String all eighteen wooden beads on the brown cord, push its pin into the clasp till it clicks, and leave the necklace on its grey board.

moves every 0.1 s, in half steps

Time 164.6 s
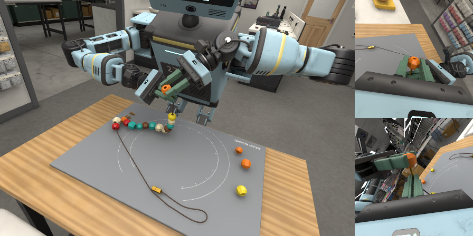C534 R505579387575500434449564443004e398575463 L496568382424559473451475584030e614538385

hold
hold
hold
L500500500500500500460
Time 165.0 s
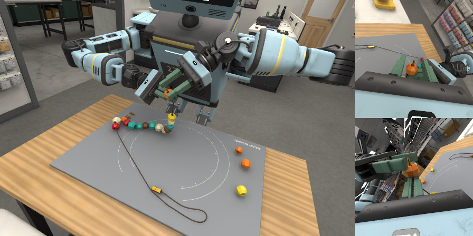C534 R505579387575500433449564443004e398575463 L497568382424559473451475584042e614538385

L500500500500500500460
L500500500500500500460
hold
hold
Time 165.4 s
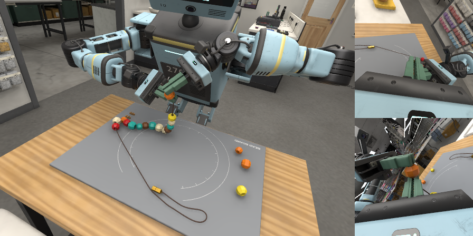C534 R505579387575500434449564443004e398575463 L497568382424559473451475584004e614538385

hold
R500500500500500500540
R500500500500500500540
R500500500500500500540
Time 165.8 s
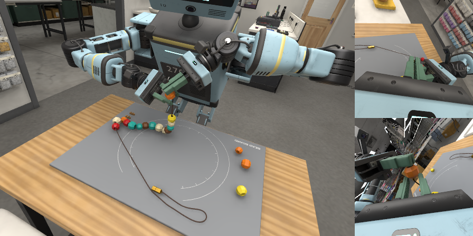C534 R505579387575500434449564443032e398575463 L497568382424559473451475584003e614538385

R500500500500500500540
R500500500500500500529
hold
hold
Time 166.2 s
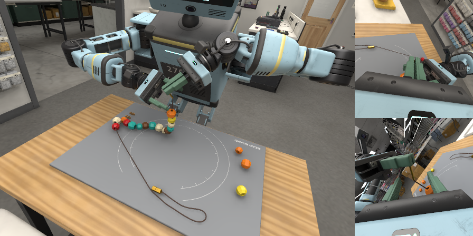C534 R505579387575500434449564443068e398575463 L497568382424559473451475584003e614538385

hold
hold
hold
hold
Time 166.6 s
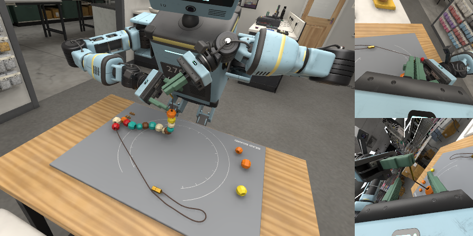C534 R505579387575500434449564443068e398575463 L497568382424559473451475584003e614538385

hold
hold
hold
hold
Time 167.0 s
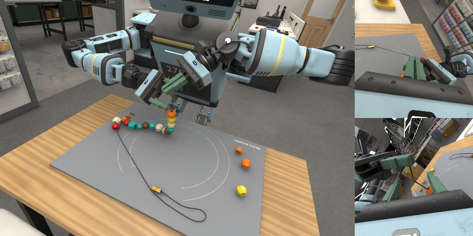C534 R505579387575500434449564443068e398575463 L497568382424559473451475584003e614538385

hold
R500500500500500500460
R500500500500500500460
R500500500500500500460
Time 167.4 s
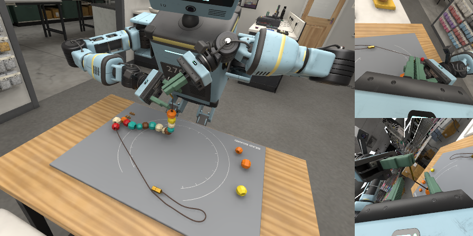C534 R505579387575500434449564443047e398575463 L497568382424559473451475584003e614538385

R500500500500500500460
R500500500500500500460
hold
hold
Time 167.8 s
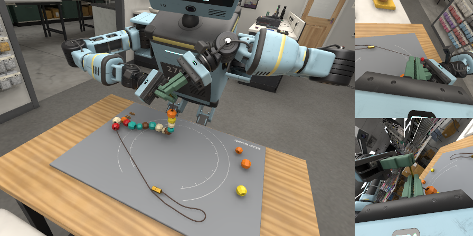C534 R505579387575500434449564443004e398575463 L497568382424559473451475584003e614538385

hold
L500500500500500500514
hold
hold
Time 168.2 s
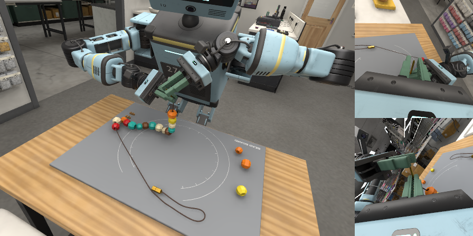C534 R505579387575500434449564443004e398575463 L497568382424559473451475584017e614538385

hold
L510494503500500500524
L524482508
L549480512502500495500
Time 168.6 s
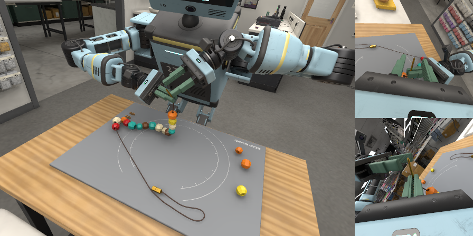C534 R505579387575500434449564443004e398575463 L499566383424559473451475584042e617538386

L576498509506498487500
L595522504511498479500
L604542498518496468500
L603556496520494461500
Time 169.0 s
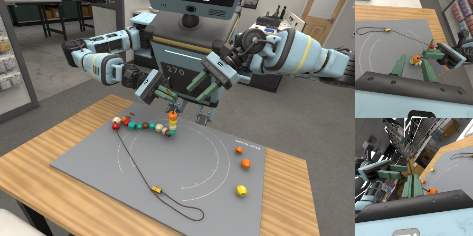C534 R505579387575500434449564443004e398575463 L521571383437575478444477580041e630542394

L602564494521494458500
L602568493520494456500
L602570493520492456500
L599572491518492457500
